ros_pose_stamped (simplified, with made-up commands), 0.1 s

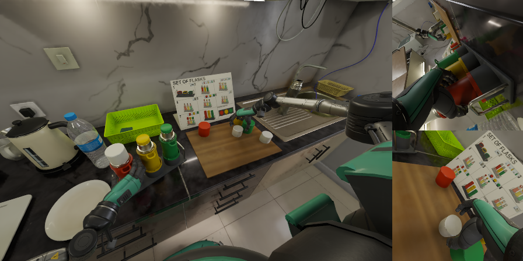R 526 -487 69, 0 0 -100, 84 54 0, 70, tips 15 4 124, 24 90 125, 6 89 125, -10 41 66, -21 39 60. L 433 98 106, 98 13 -17, -13 99 1, 61, tips 15 -9 124, 21 -84 125, 4 -85 126, -13 -85 122, -27 -84 109. Base. Head -23 40. Camera 94 -33 550, 68 -30 -67, -39 -92 1
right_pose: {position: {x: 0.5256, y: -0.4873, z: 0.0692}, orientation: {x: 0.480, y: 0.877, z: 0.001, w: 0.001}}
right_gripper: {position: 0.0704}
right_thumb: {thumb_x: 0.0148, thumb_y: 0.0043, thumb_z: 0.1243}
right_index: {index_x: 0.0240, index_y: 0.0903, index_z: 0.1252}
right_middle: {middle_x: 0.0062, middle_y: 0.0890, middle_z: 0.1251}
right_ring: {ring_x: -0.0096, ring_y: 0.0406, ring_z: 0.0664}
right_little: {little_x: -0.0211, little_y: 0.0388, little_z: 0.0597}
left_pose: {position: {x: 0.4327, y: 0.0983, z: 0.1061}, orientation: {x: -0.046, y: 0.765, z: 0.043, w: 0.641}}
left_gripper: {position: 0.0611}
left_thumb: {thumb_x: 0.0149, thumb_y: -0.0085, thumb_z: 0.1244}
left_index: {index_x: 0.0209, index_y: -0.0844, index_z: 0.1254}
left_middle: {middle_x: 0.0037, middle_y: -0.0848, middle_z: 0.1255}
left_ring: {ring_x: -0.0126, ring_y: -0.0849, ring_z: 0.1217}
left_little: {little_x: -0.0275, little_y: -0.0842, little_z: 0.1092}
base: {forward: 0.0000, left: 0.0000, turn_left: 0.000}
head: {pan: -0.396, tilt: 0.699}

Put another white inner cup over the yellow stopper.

right_pose: {position: {x: 0.5257, y: -0.4874, z: 0.0565}, orientation: {x: 0.482, y: 0.876, z: -0.001, w: 0.001}}
right_gripper: {position: 0.0626}
right_thumb: {thumb_x: 0.0148, thumb_y: 0.0087, thumb_z: 0.1243}
right_index: {index_x: 0.0240, index_y: 0.0882, index_z: 0.1251}
right_middle: {middle_x: 0.0062, middle_y: 0.0872, middle_z: 0.1251}
right_ring: {ring_x: -0.0096, ring_y: 0.0406, ring_z: 0.0654}
right_little: {little_x: -0.0209, little_y: 0.0392, little_z: 0.0595}
left_pose: {position: {x: 0.4327, y: 0.0984, z: 0.1063}, orientation: {x: -0.047, y: 0.765, z: 0.042, w: 0.641}}
left_gripper: {position: 0.0457}
left_thumb: {thumb_x: 0.0159, thumb_y: -0.0388, thumb_z: 0.1194}
left_index: {index_x: 0.0206, index_y: -0.0693, index_z: 0.1242}
left_middle: {middle_x: 0.0038, middle_y: -0.0768, middle_z: 0.1245}
left_ring: {ring_x: -0.0124, ring_y: -0.0802, ring_z: 0.1213}
left_little: {little_x: -0.0276, little_y: -0.0828, little_z: 0.1094}
base: {forward: 0.0000, left: 0.0001, turn_left: 0.000}
